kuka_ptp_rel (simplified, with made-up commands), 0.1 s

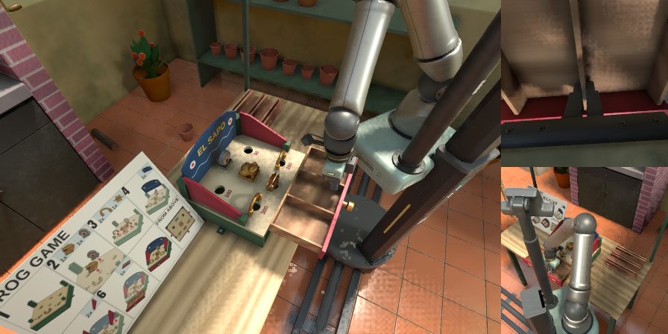R joints -52 34 48 128 -28 36 -95, -14 368 130, -14 -10 -98, 57 -82 0, 5. Torso joints 541. Base. Camera -287 781 752, 56 -28 -78, -46 -89 -1

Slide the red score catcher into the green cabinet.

PTP_REL {A1 -1.92, A2 1.84, A3 -2.52, A4 0.28, A5 -2.21, A6 -2.26, A7 1.46}
GRIP(0.2)
